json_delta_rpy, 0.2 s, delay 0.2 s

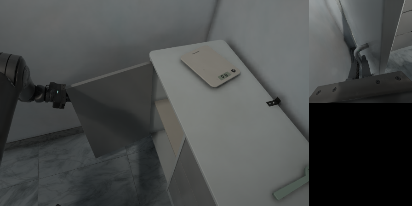R 644 302 196, 60 -69 -41, -75 -66 -1, 10. Camera 234 -256 983, 56 25 -79, 46 -89 5

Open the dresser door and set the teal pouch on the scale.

{"arm": {"position": {"x": 16.8, "y": 16.8, "z": 0.0}, "rotation": {"roll": -0.2, "pitch": 0.3, "yaw": 0.5}, "grip": 0.05}}
